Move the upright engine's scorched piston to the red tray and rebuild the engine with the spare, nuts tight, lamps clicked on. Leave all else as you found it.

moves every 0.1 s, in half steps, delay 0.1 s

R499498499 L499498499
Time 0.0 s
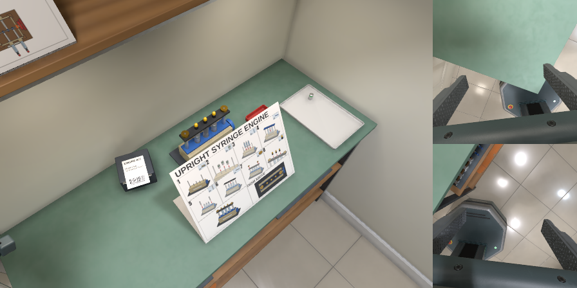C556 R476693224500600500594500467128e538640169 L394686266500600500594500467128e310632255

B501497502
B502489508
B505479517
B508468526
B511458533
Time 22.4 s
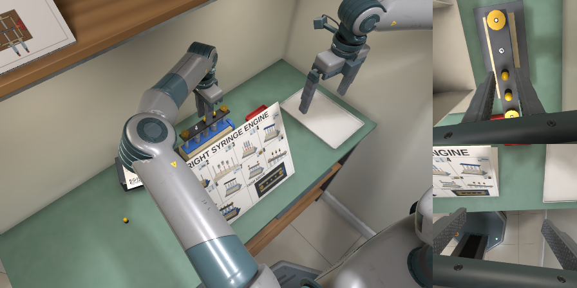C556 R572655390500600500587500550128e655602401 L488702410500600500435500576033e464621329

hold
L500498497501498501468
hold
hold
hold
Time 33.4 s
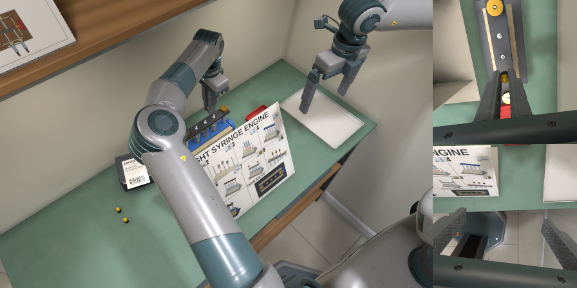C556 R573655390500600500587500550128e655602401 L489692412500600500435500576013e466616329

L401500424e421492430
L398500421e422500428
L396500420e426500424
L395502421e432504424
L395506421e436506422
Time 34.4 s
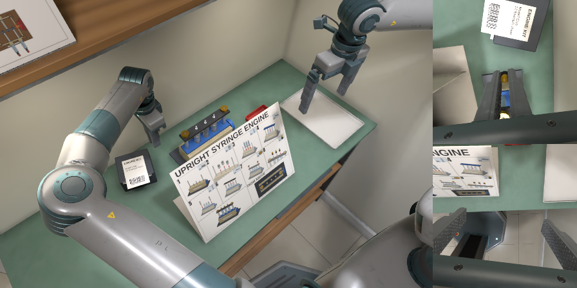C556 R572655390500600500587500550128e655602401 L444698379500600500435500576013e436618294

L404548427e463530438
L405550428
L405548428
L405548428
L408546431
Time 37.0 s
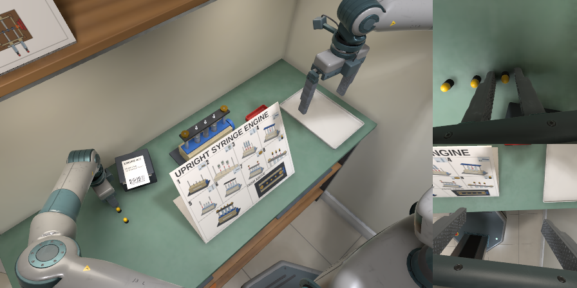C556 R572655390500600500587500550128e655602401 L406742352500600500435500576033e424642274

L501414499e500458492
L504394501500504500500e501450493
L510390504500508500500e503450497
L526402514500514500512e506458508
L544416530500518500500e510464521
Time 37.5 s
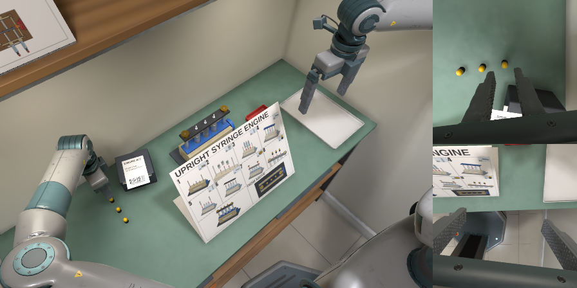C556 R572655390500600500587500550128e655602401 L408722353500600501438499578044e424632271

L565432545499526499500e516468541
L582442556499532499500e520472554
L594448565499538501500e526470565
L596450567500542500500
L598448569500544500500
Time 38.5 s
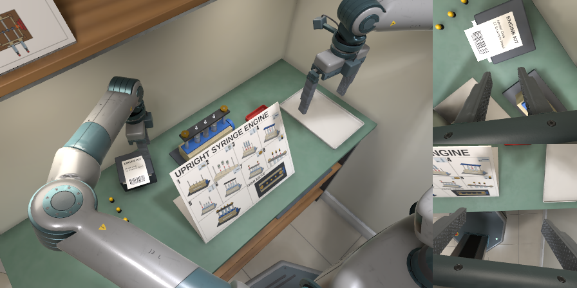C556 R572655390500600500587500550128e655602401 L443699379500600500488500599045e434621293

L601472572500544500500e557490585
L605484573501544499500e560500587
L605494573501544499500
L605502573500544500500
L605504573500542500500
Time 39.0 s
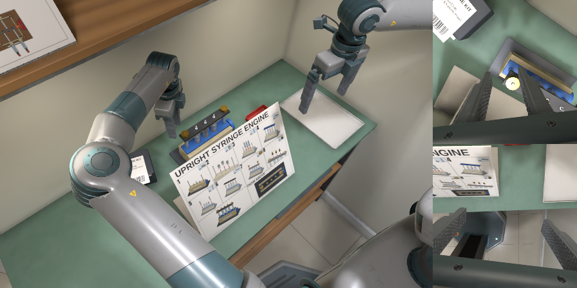C556 R572655390500600500587500550128e655602401 L468695398500600500525500597045e449619315

L604506575500542500500
L604504575503542500500
L605506573503544500500
L602504570503544500500
L601504569500542500500
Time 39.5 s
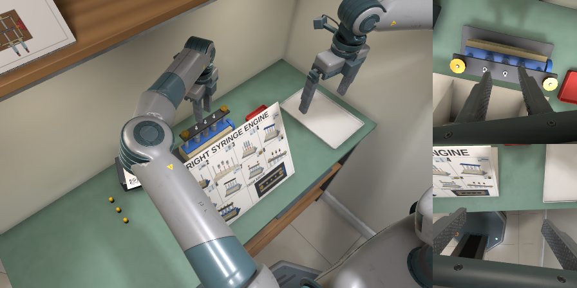C556 R573655390500600500587500550128e655602401 L491697414500600500555500584045e468623332

L587504560500536500500
L567502546503528500500
L541500527503518500500
L518500510
L504498501
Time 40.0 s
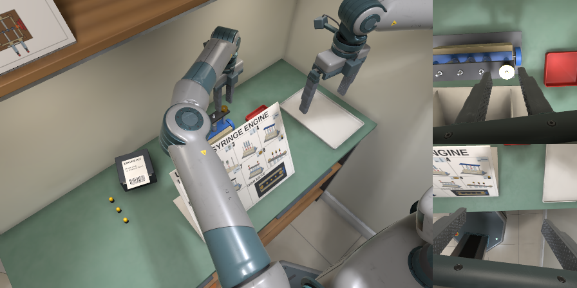C556 R573655390500600500587500550128e655602401 L504698424500600500570500572045e481626341

hold
hold
hold
hold
hold
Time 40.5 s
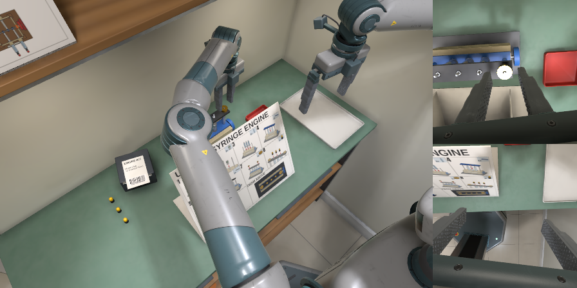C556 R573655390500600500587500550128e655602401 L505698425500600500570500571045e482627342

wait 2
L500508497
L499518496e507510507
L499528496
L499526496
L500518497
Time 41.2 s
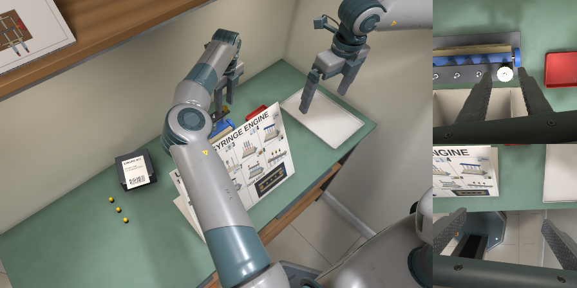C556 R573655390500600500587500550128e655602401 L504700424500600500570500571045e482627342

hold
hold
L500498494500500500460
L500498494500500500460
L499498496500500500468
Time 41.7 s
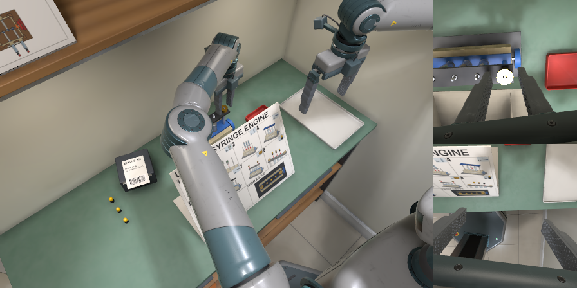C556 R573655390500600500587500550128e655602401 L505703424500600500570500571033e482629342

hold
L499498496500492500500
L499498496500454500500
L499498496500412500500
L499498496500380500500
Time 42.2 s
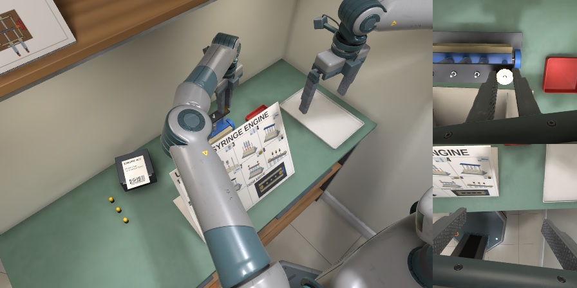C556 R573655390500600500587500550128e655602401 L505703424500600500552500585026e482628342

L499498496500370500500
L499498496500366500500
L499498496500366500500e513492504
L499498496500366500500
L499498496500366500500
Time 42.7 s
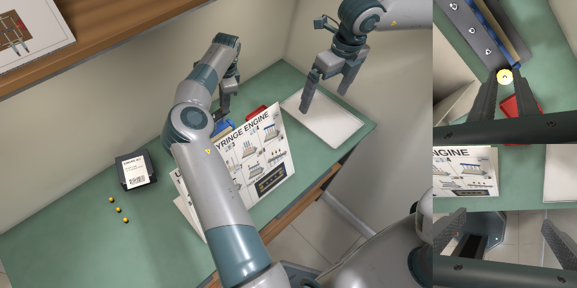C556 R573655390500600500587500550128e655602401 L505703425500600500465500594025e483627342

L500498494500366500500
L500498494500366500500
L500498494500368500500e516488504
L500498494500368500500
L500498494500368500500
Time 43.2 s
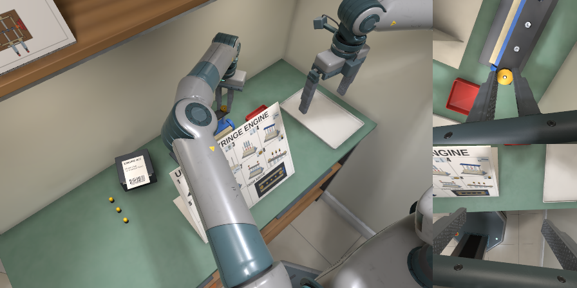C556 R573655390500600500587500550128e655602401 L504703425500600500401500510025e485622342

L500498494500366500500
L500498494500366500500
L500498494500366500500
L500498494500366500500
L500498494500366500500
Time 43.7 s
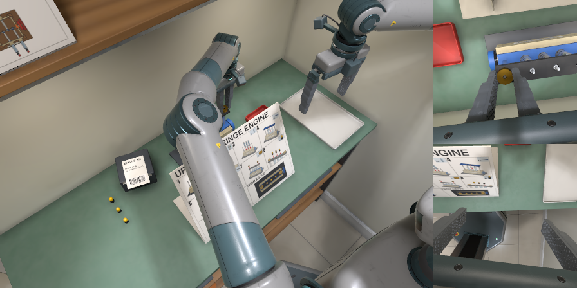C556 R573655390500600500587500550128e655602401 L504703425500600500439500421025e487619342

L500498494500368500500e520488506
L501498496500368500500
L501498496500368500500
L501498496500366500500
L501498496500366500500
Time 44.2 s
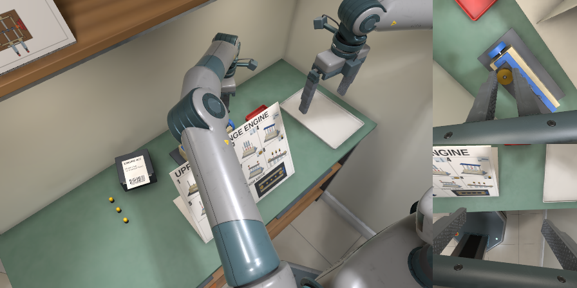C556 R572655390500600500587500550128e655602401 L504703425500600500534500406025e490615342

L500498494500374500500
L500500494500412500500
L500500494500454500500
hold
hold
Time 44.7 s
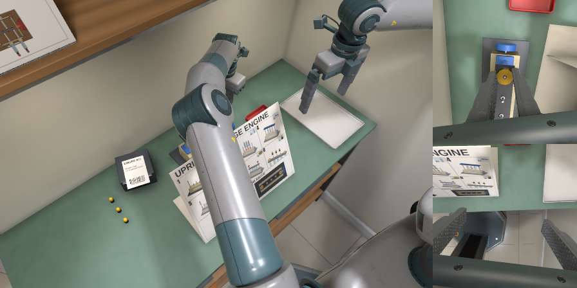C556 R573655390500600500587500550128e655602401 L504703424500600500581500442025e492613342

hold
L501500496500502500510
hold
L500498497
hold
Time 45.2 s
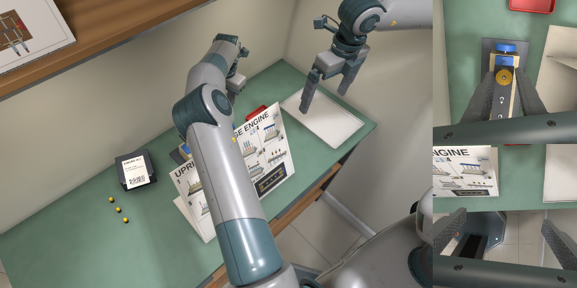C556 R573655390500600500587500550128e655602401 L505703424500600500581500442035e492613342

L497498497500508500500
L499498496500546500500e490524504
L499498496500588500500
L499498496500620500500
L500498497500632500500
L500498497500634500500
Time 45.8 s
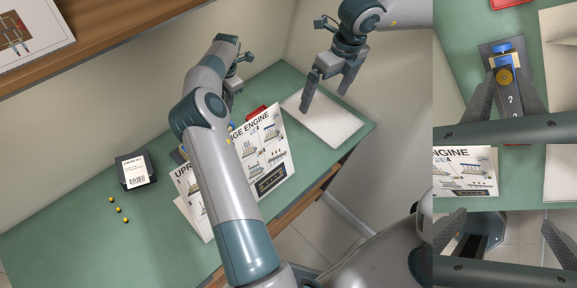C556 R573655390500600500587500550128e655602401 L505703424500600500541500409035e489617342

L500498497500634500500
L499496496500634500500
L499498496500636500500
L499498496501636499500
L499498496501636499500
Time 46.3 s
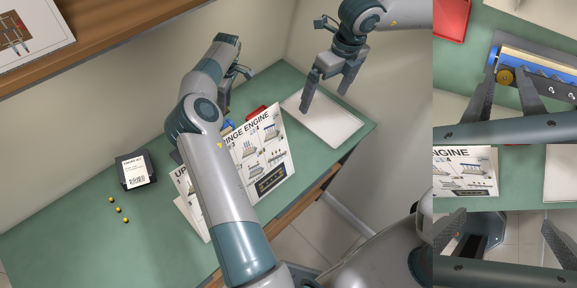C556 R573655390500600500587500550128e655602401 L505703424500600500443500418035e486621342

L500498497500634500500
L500498497500636500500
L500498497500636500500
L500498497500636500500
L499498496500634500500e500514500
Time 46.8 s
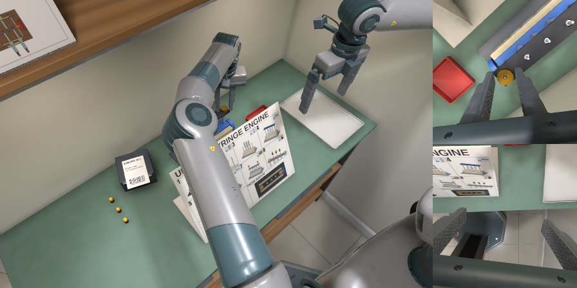C556 R573655390500600500587500550128e655602401 L505703424500600500400500497035e484624342

L499498496500634500500
L499498496500634500500
L500498497500636500500
L500498497500636500500
L499498496500636500500
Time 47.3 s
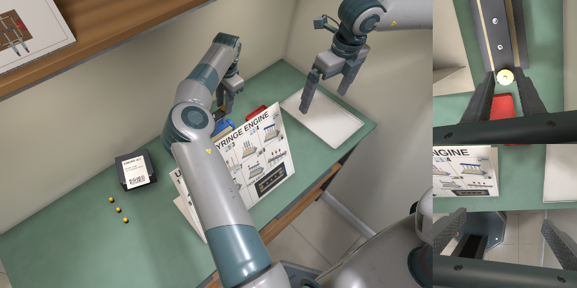C556 R573655390500600500587500550128e655602401 L505703424500600500454500589035e483627342

L499498496500636500500
L499498496500634500500
L500498497500634500500
L500500497500634500500
L500498497500636500500e507512507
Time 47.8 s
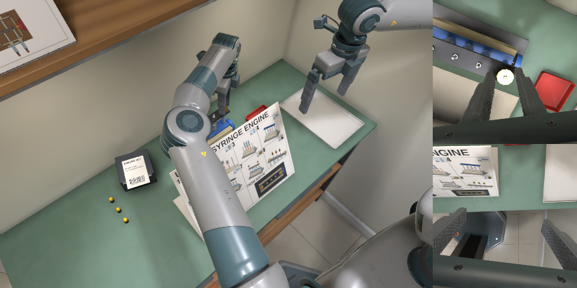C556 R573655390500600500587500550128e655602401 L504703424500600500552500585035e481630342

L500498497500636500500
L500496497500636500500
L501498496500628500500
L500498494500590500500
hold
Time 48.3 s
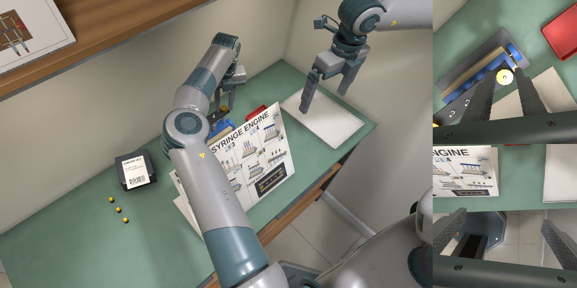C556 R573655390500600500587500550128e655602401 L505703425500600500599500510035e481631342

L499498496
L499498496501502501465
hold
L500498497
L500498497500500500500
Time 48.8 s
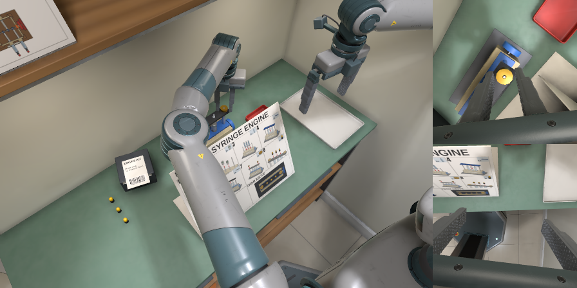C556 R573655390500600500587500550128e655602401 L505703424500600501600500490035e481632342

hold
hold
L500498497500494500500
L500498497500454500500
L500498497500410500500
